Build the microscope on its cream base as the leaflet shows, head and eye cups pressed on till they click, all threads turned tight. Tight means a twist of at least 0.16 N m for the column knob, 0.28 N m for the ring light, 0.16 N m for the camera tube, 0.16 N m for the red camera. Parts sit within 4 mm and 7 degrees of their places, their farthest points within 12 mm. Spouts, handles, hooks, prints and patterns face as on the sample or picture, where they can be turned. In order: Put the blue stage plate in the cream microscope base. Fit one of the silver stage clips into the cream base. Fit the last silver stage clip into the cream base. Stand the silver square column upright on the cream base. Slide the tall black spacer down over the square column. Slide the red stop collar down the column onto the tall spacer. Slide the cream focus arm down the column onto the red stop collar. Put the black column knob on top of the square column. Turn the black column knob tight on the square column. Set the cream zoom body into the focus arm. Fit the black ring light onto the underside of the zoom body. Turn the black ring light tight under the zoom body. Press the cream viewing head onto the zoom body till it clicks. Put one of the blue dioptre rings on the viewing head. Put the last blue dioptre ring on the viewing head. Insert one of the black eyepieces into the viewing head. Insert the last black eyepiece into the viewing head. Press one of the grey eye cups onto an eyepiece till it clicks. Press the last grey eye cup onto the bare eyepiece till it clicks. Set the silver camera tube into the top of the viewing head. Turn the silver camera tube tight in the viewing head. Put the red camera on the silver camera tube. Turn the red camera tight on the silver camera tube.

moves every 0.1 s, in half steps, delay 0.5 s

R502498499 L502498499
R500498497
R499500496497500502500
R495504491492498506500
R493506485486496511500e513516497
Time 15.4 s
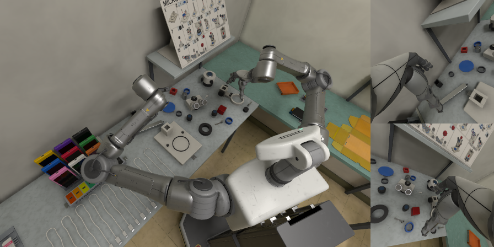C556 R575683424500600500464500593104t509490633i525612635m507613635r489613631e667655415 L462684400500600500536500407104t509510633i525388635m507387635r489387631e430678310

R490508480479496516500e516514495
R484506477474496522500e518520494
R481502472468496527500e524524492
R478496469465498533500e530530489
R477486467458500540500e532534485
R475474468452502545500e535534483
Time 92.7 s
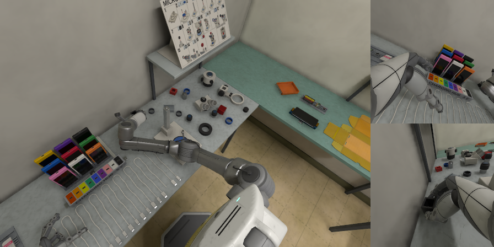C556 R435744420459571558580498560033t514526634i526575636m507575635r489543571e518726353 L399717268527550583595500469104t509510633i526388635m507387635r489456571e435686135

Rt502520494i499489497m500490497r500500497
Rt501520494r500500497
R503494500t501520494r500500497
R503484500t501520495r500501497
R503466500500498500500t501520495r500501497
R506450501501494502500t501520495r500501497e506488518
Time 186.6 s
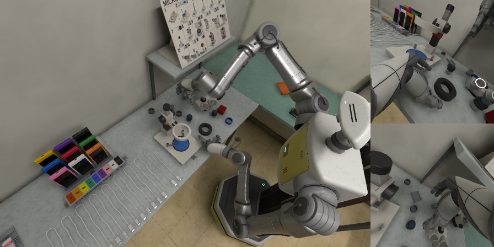C556 R511700423505600505433499574088t510500634i526603636m507603636r489544571e596622447 L548742385489550586599501512064t510504634i516394635m507453580r489456571e589763271

R556528581508470497500e582524540
R559528579510470497500e583524534
R560526577510468497500e582522527
R563526578512468496500e581520523
R563522578513468497500e579518517
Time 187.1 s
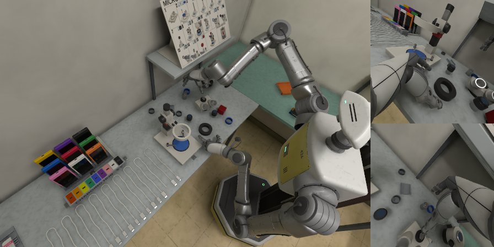C556 R524707449504599511414498551102t509493634i526611635m507610636r489544571e619628466 L548742385489550586599501512064t510504634i516394635m507453580r489456571e589762271

R561518582513468497500e574512511
R560514583512470499500
R554508582512472499500
R551506579512472499500
R542502566509478498500
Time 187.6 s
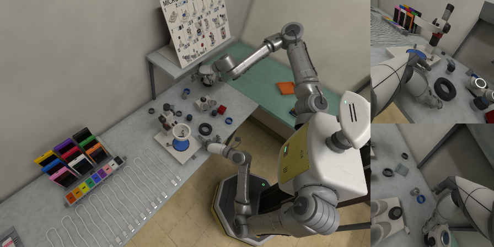C556 R540715471503598522403498523102t509493634i526611635m507610636r489544571e642634474 L548742385489550586599501512064t510504634i516394635m507453580r489456571e589763271

R528500546507486499500
R515498526504492499500
hold
hold
hold
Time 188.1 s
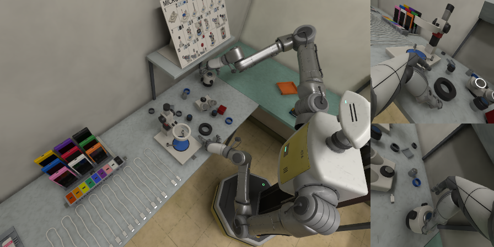C556 R555719494496595532400498495102t509493634i526611635m507610636r489544571e662637476 L548742385489550586599501512064t510504634i516394635m507453580r489456571e589763270

hold
hold
R501498494
R499498493
hold
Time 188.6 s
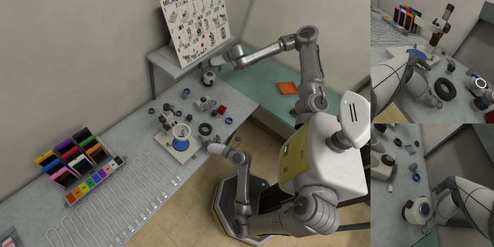C556 R557719499495594534401498490102t509493634i526611635m507610636r489544571e665637476 L548742385489550586599501513064t510504634i516394635m507453580r489456571e589763270

R500496497
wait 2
R500504500500498500500
R500512503
R499522506
R499530508
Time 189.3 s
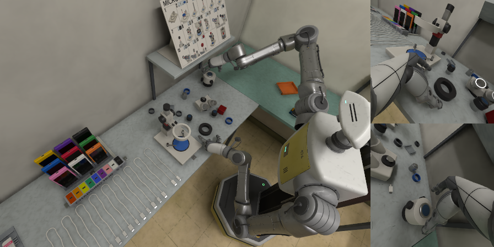C556 R557719499495594534400499490102t509493634i526611635m507610636r489544571e665637476 L548742385489550586599501513064t510504634i516394635m507453580r489456571e589763270

R499534511500498500500
R499536511t500501500i500501500
R499530508t501504500i500497500m500496500
R499524506t501507500i500494500m500493500
R501514504t502509500i500492500m500490500
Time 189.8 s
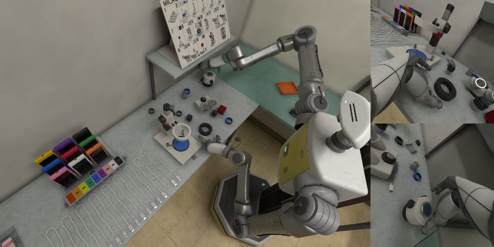C556 R556721500495594534401499489102t509493634i526611635m507610636r489544571e664638476 L548742385489550586599501513064t510504634i516394635m507453580r489456571e589763270

R501506502t502510500i500494499m500489500
Rt500498500i500493499m500490500
Rt500510501i499497501m500498500r500500499
Rt501524501i499491502m500495499r500500497
Rt502539498i499487502m500491498
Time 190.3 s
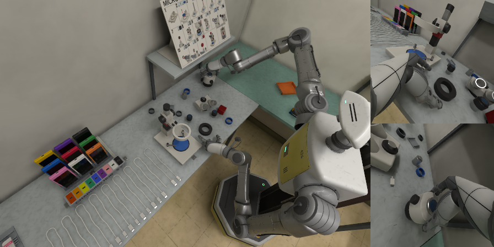C556 R556731503495594533401499488091t510498634i526605637m507605636r489544571e660641477 L548742385489550586599501513064t510504634i516394635m507453580r489456571e589763270

Rt502535499i499485502m500488499r500500497
Rt502533497i499480501m500485498r500500497
Rt501532497r500500497
R503492498t501532497i498479501r500500497
R502484496t501532498r500501497
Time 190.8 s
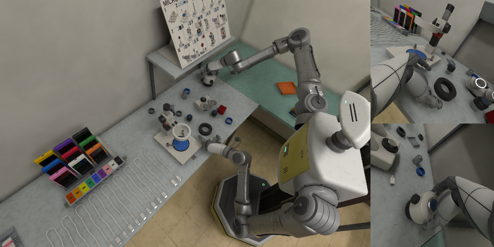C556 R556732504495594533401499488085t510501634i526604636m507599636r489544569e659642478 L548742385489550586599501513064t510504634i516394635m507453580r489456571e589763270

R497466490501502502500t501532498r500501497
R491450479502504503500t501533498r500501497
R480444458504508505500t501533498
R465448436505512506500t501533498r500501498
R454460419506516508500t501533498
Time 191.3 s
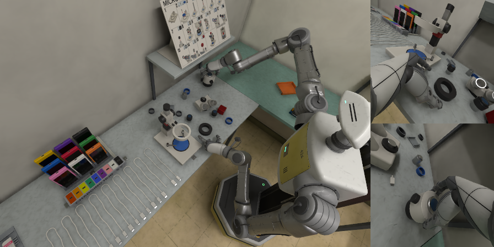C556 R556731504495594533401499488084t511502634i526605636m507599635r489544565e660642477 L548742385489550586599501513064t510504634i516394635m507453580r489456571e589763270

R447470409507520509500t501533498r500502499
R443476405506522511500t501533498
R441476404505522509500t501533498
R442476403503524508500t501533498e403496489
R445472403502524506500t501533498e396490480
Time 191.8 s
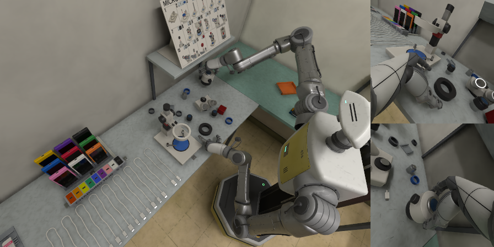C556 R550720494494593536400495496084t511502634i526605636m507599635r489545561e661640477 L548742385489550586599501513064t510504634i516394635m507453580r489456571e589763270

R449466403501522504500t501533498e399486475
R457460402500522503500t501533498e401482468
R465454403498520501500t501533498m500486499e409474462
R472448403497518500500t501533498e418468457
R478442403494516499500t501533498e428464453
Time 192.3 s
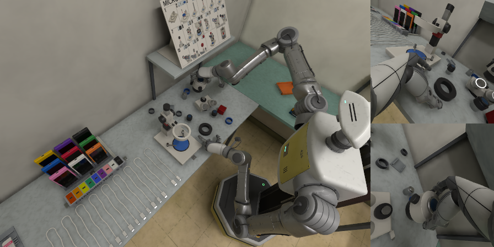C556 R534715469495591542402487517084t511502634i526605636m507599635r489547560e642641477 L548742385489550586599501513064t510504634i516394635m507453580r489456571e589763270

R482440402493514498500t501533498e433464450
R488440403495514496500t501533498e437462445
R488440403495514496500t501533498e438458440
R487442401496516498500t501533498e438460434
R485444400496516498500t501533498e436464428
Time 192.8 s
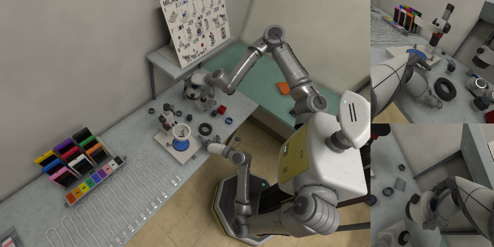C556 R524704444502592540408486536084t511502634i526605636m507599635r489547560e617635468 L548742385489550586599501513064t510504634i516394635m507453580r489456571e589762270

R484452398496518498500t501533498e437468422
R480456399496520498500t501533498e437472412
R476464397498522497500t501533498e435480404
R472470395498526497500t501533498e433488395
R466482397498528497500t501533498e438486381
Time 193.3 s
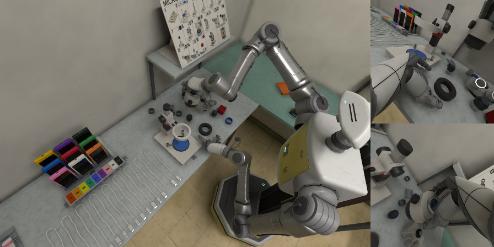C556 R520690418509594534414491550084t511502634i526605636m507599635r489547560e601625453 L548742385489550586599501513064t510504634i516394635m507453580r489456571e589763271

R462494403499530498500t502533498e446484369
R466506417500528500500t502533498e458488375
R472514438500524500500t502533498e468500398
R483516465500514500500t502533498e478512439
R493512488501506502500t502533498e486514475
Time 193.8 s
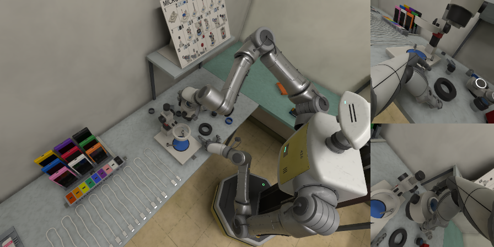C556 R514681393518594528425494565084t511502634i526605636m507599635r489547560e584618428 L548742385489550586599501513064t510504634i516394635m507453580r489456571e589763271

R500504500t502533498e492510493
R503498500498500501500t502533498e497504500
R504496499t502533498
Rt502533498
Rt502533498
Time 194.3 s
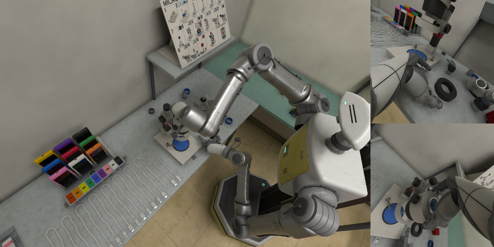C556 R505685373526594523442496581084t511502634i527605636m507599635r489547560e573616400 L548742385489550586599501513064t510504634i516394635m507453580r489456571e589763271

Rt502533498
R504496502t502533498
R504496505t502533498
R504494505t502533498
R504494502t502533498
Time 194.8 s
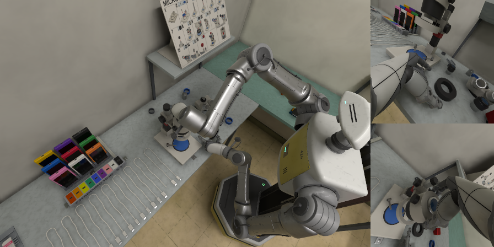C556 R505686373525594522442496581084t511502634i527605636m507599635r489547560e573617400 L548742385489550586599501513064t510504634i516394635m507453580r489456571e589762270

Rt502533498i497480501
Rt502533498
Rt502533498
Rt502533498
Rt502533498
Rt502533498
Rt502533498
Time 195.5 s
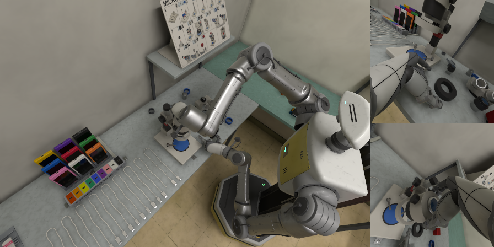C556 R506686374525594522442496581084t511502634i527605636m507599635r489547560e573617401 L548742385489550586599501513064t510504634i516394635m507453580r489456571e589762270

Rt502533498
Rt502533498
Rt502533498
R504498499498502501500t502533498
R506502498t502533498
R506506498498502501500t502533498
R503510498498502501500t502533498
R503514498498502501500t502533498
R503512500t502533498
R503508500t502533498
R503506500t502533498
R504506499t502533498
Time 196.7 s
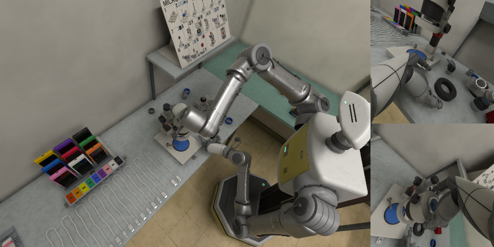C556 R506687373525595521443497582084t511502634i526605636m507599635r489547560e573617401 L548742385489550586599501513064t510504634i516394635m507453580r489456571e589762270

R503504500t502533498
R503500500t502533498
R503498500t502533498
Rt502533498
Rt502533498
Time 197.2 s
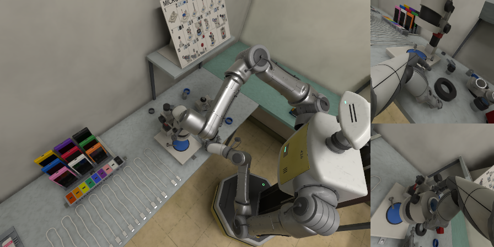C556 R506691373525595520444497583084t511502634i526605636m507599635r489547560e572619401 L548742385489550586599501513064t510504634i516394635m507453580r489456571e589762270

Rt502533498
Rt502533498
Rt502533498
R503498500t502533498
R503504500t502533498
R503510500t502533498
R503512500t502533498
R503512500t502533498
R503510500t502533498
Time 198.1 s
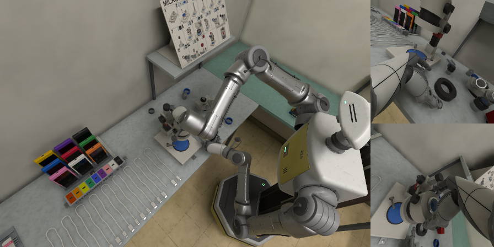C556 R506693373525595520444497583084t511502634i526605636m507599635r489547560e571620401 L548742385489550586599501513064t510504634i516394635m507453580r489456571e589762270

R503510500t502532498
R503508500t502532498
R503506500t502532498
R503504500t502533498
R503502500t502533498
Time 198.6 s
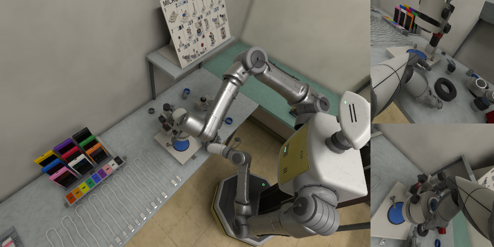C556 R506696373525595520444497583084t511502634i526605636m507599635r489547560e570622402 L548742385489550586599501513064t510504634i516394635m507453580r489456571e589762270

Rt502532498
Rt502532498
R502500499t502532498
Rt502532498
R503498500t502532498
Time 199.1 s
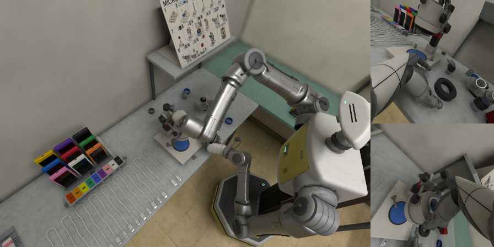C556 R506699374525595520444497583084t511502634i526605636m507599635r489547560e570624402 L548742385489550586599501513064t510504634i516394635m507453580r489456571e589762270

R503498500t502532498i498479501
Rt502532498
R503500500t501523500i498486502m500490500 L501500502
Rt500507501i499496501m500497500 L501502507
R503498500t500499500i500501500m500501500 L501506517
L499514528
R503496500i500502500m500501500 L498520537e493498523
R503488500t500499500i500502500 L496520541
R503478500t500497500i500504500m500503500e506488495 L497520538t500499500i500502500
R503464500t499494500i500505500m500508500r500498504 L497516532t501495500i500505500
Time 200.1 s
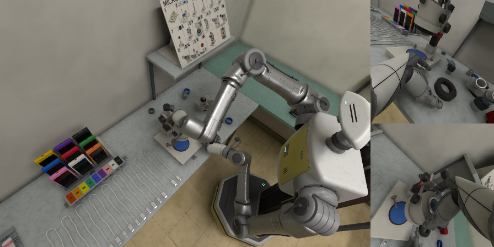C556 R506700373524595520444497583084t511502634i526605636m507599636r489547560e570624402 L548742385489550586599501513064t510504634i516394635m507453580r489456571e589762271

R504456499t499495500m500507500r500499505 L498512524t501492500i500508500
R504460499t500498500i499500500r500499506 L500508513t502490500i500510500
R503474500i500499500r500499506 L501504507t502490500i500510500
R502486499i500499500r500499505 Lt500498500i500502500
Ri500500499r500498504 Lt500492500i501509500m500500498r500500498
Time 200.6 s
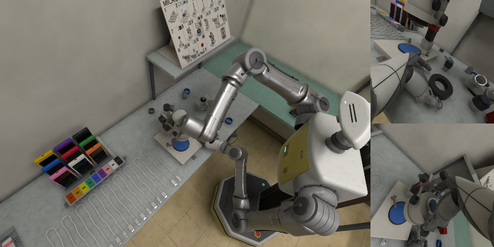C556 R506698373524595520444497583091t510498634i526608636m507601636r489547560e570622401 L546748395489550586599501513064t510504634i516394636m507453580r489456571e589762278

Lt500484500i501517500m500500496r500500497
Lt500480500i501520500r500500497
Ri501505498 Lt501477499i501521499m500500497r500500497
Ri501505498 Lt501478498m500500497r500500497
R504500502t499497500i501507498m500504500 L503498500t501478498i501521498m500500497r500500497
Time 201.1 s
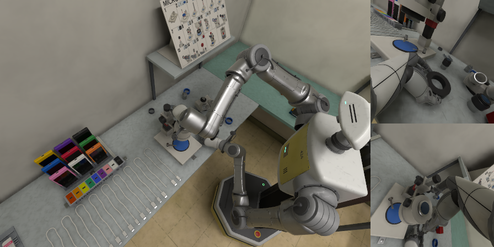C556 R506690373525595520444497583097t509494634i525606637m507608636r489545569e572619401 L546750399489550586599501513050t511495634i516404635m507453580r489457571e589762281

R510504510498494501500t499496499i500508498m500505500 L503494500t501479498m500500497r500500497
R517512522496488501500 L502484499t501479498m500500497r500499497
R525520539491482502500 L498470497t501478499m500500497r500499497
R533526553487476503500 L488458491501502502500t501478499m500500497r500499497e465486497
R537530560486470501500 L473454478501506502500t501478499m500499497e436476474
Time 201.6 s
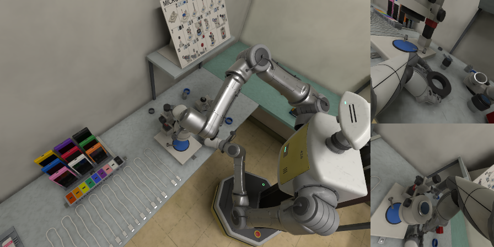C556 R506690373525595520444497583096t509494634i525604637m507608636r489543571e572619401 L546750399489550586599501512047t511493634i517406636m507453575r489456567e589762280

R536530563486468501500 L454458460503510500500t501478499r500499498e432474452
R534530563484468502500 L439470441503512500500t501478499m500499499e439474428
R532526561483468501500 L432478432504514502500t501478498r500498499e441468409
R531522562483468501500 L429482426504516502500t501478498e444462399
R528520565483468501500 L428484427504516502500t501478498e447452399
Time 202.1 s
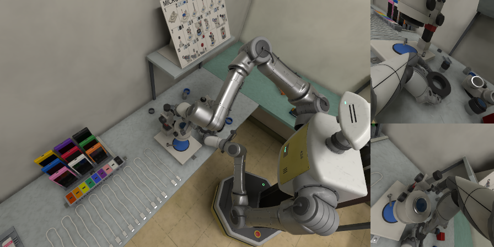C556 R511694381521596518433501575104t509490633i525612635m507613636r489543571e577618415 L545744398489550586599501512048t511493634i516406635m507453570r489455562e586761281

R524518567483468501500 L424480438503518500500t501478499
R523518568482468504500 L421472450501518502500t501478499
R524520573484468505500e581534571 L423462463500520503500t500478499
R526520576485470507500e584530562 L436456476497520502500t500478499
R527522578485470509500e587532556 L455460484497516502500t500478498
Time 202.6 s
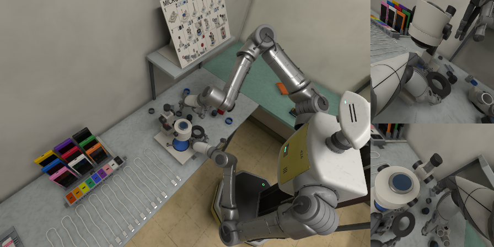C556 R519702398515598509414509550104t509490633i525612635m507613636r489543571e592623444 L528737383499547588600501500048t511493634i516406635m507452568r489453560e569753261

R533530578486470511500 L474470490497512502500t500478498
R539536579487470513500 L491484495t500478498
R542542576488468514500 L499494498t500478499
R544548570488468514500 Lt500478499
R544552562487468510500 Lt500478499
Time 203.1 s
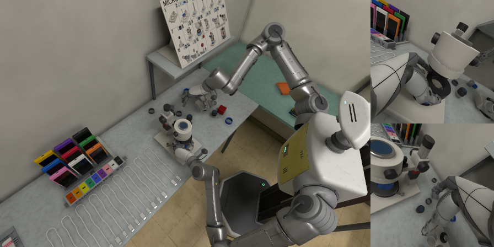C556 R525708416511599498403511520104t509490633i525612635m507613636r489543571e614631465 L509729371515547587598503482048t511494634i516407635m507452568r489453560e551733241

R541554556489468506500 Lt500478498
R535550549492466503500 Lt500478498
R531546539492466499500 Lt500478498
R527540528491466495500 Lt500478498
R522532518494466492500 Lt500478499
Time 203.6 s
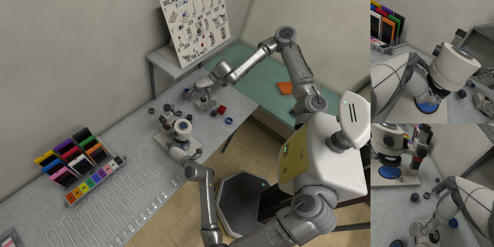C556 R533717435502599489400501492104t509490633i525612635m507613636r489543571e638640476 L505726370519549585597503476048t511493634i516406635m507452568r489453560e546725238

R514524512494470492500 Lt500478499
R509516505497478492500 Lt500478499
R504510502498486494500 Lt500478498
R502502499 Lt500478498
Lt500478498
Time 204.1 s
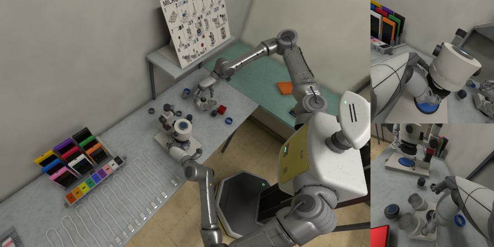C556 R544732449504598479408496460104t509490633i525612635m507613636r489543571e643646478 L505726370519549585597503476048t511493634i516406635m507452568r489453560e546725239

Lt500478498
R503498498500498500500 Lt500478499
Lt500478499i502520499
Lt500478499
Lt500478498
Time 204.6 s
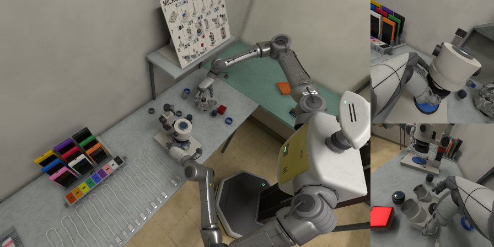C556 R546737451513597477417498445104t509490633i525612635m507613636r489543571e638653478 L505726370519549585597503476048t511493634i516406635m507452568r489453560e546725239

Lt500478498
R501496494 Lt500478498
Lt500478498
Lt500479498
R500498497 Lt500479498
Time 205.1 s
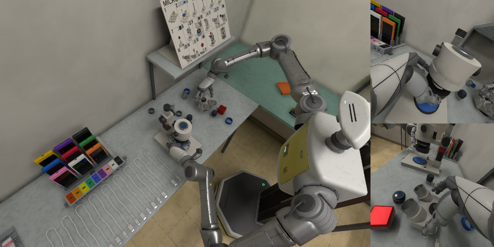C556 R546737451513596477417498444104t509490633i525612635m507613636r489543571e638653478 L505726370519549585597503476048t511493634i517406636m507452568r489453560e546725239

Lt500479499
Lt500478499
Lt500478499
Lt500478498
Lt500478498
Lt500479498
Lt500479498
Lt500479498
Lt500479499
L503496498503500500500t500478499
L502494496504500499500t500478499
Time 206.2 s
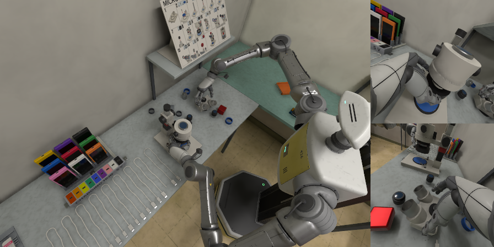C556 R546737451513596477417498444104t509490633i525612635m507613636r489543571e638653478 L505726370519549585597503476048t511493634i517406636m507452568r489453560e546725239

L502492496504500499500t500478499
L502490496506500498500t500478498
L502488496t500478498
L500488497503500500500t500479498
L500488497t500479498
L502488499t500479498
L502490499t500479499
L503494498t500480499i500519499
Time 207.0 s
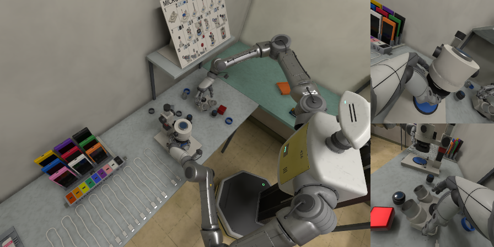C556 R546737451513596477417498444104t509490633i525612635m507613636r489543571e638653478 L505725370519546587597503477048t511493634i517406636m507452568r489453560e547726238

L502496499t501479499i501519499
L502496499t500480499
Lt500479499
Lt500479499
Lt500479499
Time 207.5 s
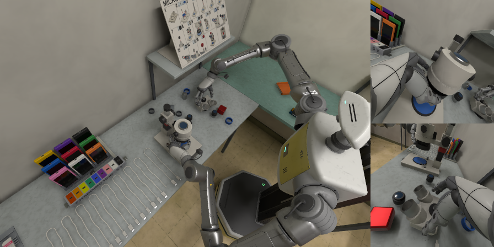C556 R546737451513596477417498444104t509490633i525612635m507613636r489543571e638653478 L505722369519545587597504477048t511493634i517406636m507452568r489453560e547726238

Lt500479499
Lt500479499
L503498498500494500500t500479499
L509498498501482502500t500479499
L512498499503472500500t500479499e533556535
L514498499502464499500t500479499e537562547
L514498499502460499500t500479499e540564560
L514498502503460500500t500480499e540560568
L514498502503460500500t500480499
L514498502502460499500t500479499
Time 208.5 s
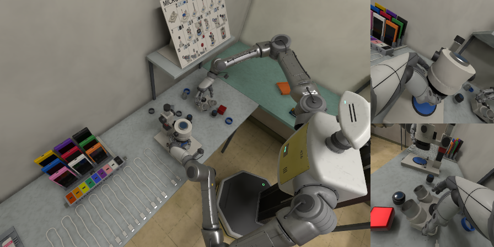C556 R546737451513596477417498444104t509490633i525612635m507613636r489543571e638653478 L506722369514545588598504482048t511493634i517407636m507452568r489453560e549729240

L512498503502460499500t500479499
L514498505502460499500t500479499e527530580
L514498505500460500500t500479499e523522581
L512498506500460500500t500480499e521516582
L511498507502460499500t500480499e509504577
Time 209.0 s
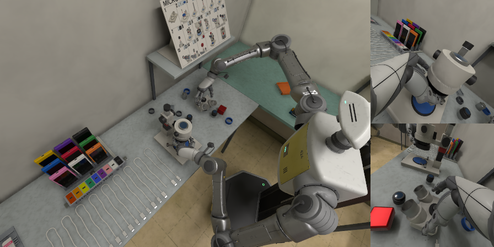C556 R546737451513597477417498444104t509490633i525612635m507613636r489543571e638653478 L508722369484543589599503517048t511493634i516407636m507452568r489453560e559745254

L511498507502460499500t500479499e505496575
L511498507502458499500t500479499e510496578
L510498510500458500500t500480499e514494580
L509498508500464500500t500479499e514492573
L506498508500470500500t500479499e511492563
